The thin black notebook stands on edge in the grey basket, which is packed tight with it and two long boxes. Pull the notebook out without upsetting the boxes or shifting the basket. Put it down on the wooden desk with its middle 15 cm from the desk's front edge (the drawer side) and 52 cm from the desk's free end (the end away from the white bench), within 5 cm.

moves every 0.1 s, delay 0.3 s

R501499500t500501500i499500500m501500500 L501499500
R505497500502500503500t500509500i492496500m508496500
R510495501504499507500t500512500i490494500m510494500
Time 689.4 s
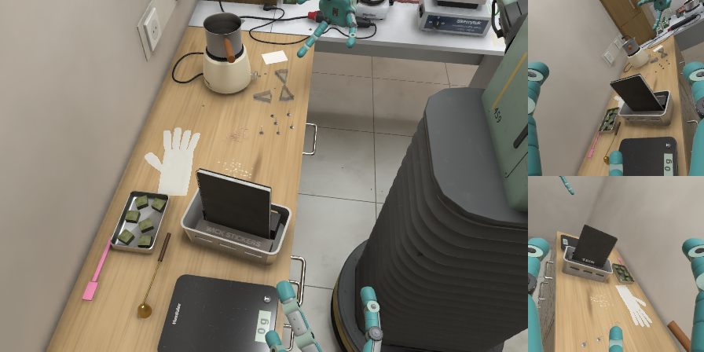C553 R530637450446507416416505554142t500418647i571541647m429541647e616587506 L513628289474507596596511526142t500582647i571459647m429459647e594600221

R518491501508498515500t500511500i491494500m509494500
R525488502511496522500t500508499i491495499m509495499
R530487500515494533500t500506500i491495500m509495500
R533487496519493543500t500505500i491495500m509495500
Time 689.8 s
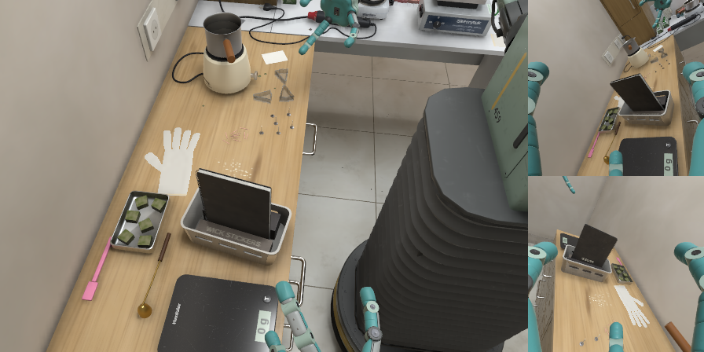C553 R532636450446507416416500554128t500428647i562536647m438536647e618587507 L513628289474507596596511526142t500582647i571459647m429459647e594601221

R529490489522491552500t500506500i490494500m510494500
R522493482524489558500t500507500i490494500m510494500
R511498475524488559500t500508500i490494500m510494500
R501501471523487557500t500508500i490494500m510494500e501598499 L501499500
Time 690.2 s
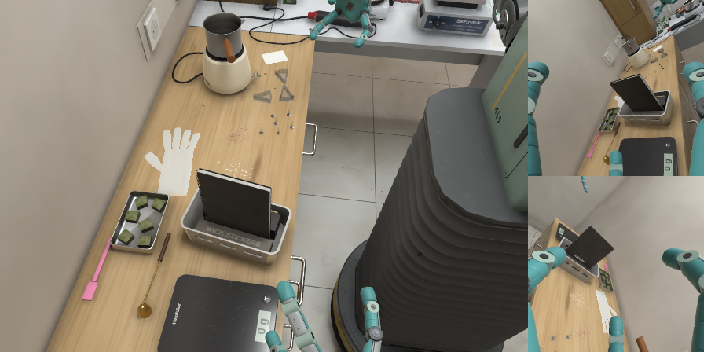C553 R541632450449502414421460546107t500436647i552530647m448530647e629592508 L513628289474507596596511526142t500582647i571459647m429459647e594601221

R492504468521488554500t500508500i490494500m510494500e489606493
R483504464521488553500t500508500i490494500m510494500
R476505459522487552500t500508500i489494500m511494500
R471504455523485550500t500511500i494497500m506497500
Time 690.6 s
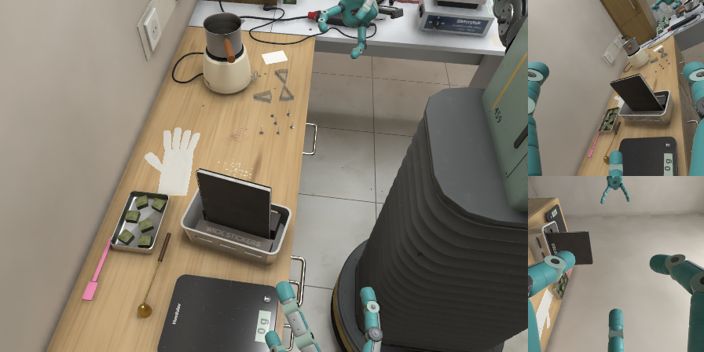C553 R545631442462497407459411520082t500445647i540523647m460523647e634610509 L513628289474507596596510526142t500582647i571459647m429459647e594601221

R468504454524485548500t500512500i495497500m505497500
R467503453525485547500t500512500i497498500m503498500
R467501453525485546500t500502499i496498499m504497499
R467500453526484545500t500511497i483490494m517490494
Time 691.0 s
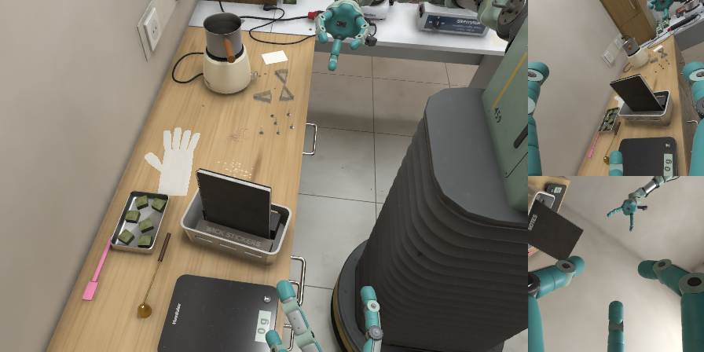C553 R537633429478502403514401495059t500457647i530517647m470517647e621639504 L513628289474507596596511526142t500582647i571459647m429459647e594601221

R467499454526484544500t500505500i499500500m501500500
R466498454527483544500t500512497i489493495m511494495
R466497454528482543500t500500502i508504503m492505503
R467496455529481543500t500498501
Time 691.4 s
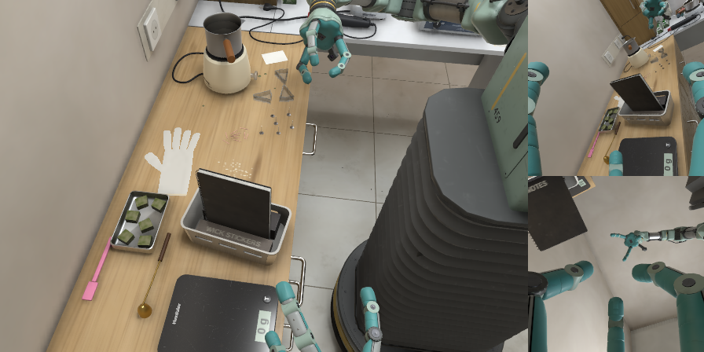C553 R527635414490520403563425478037t500468645i520512644m480512644e598646497 L513628289474507596596510526142t500582647i571459647m429459647e594600221

R468495455530481542500i508505503
R470494456531480542500
R471493457533478542500
R472493457535477541500
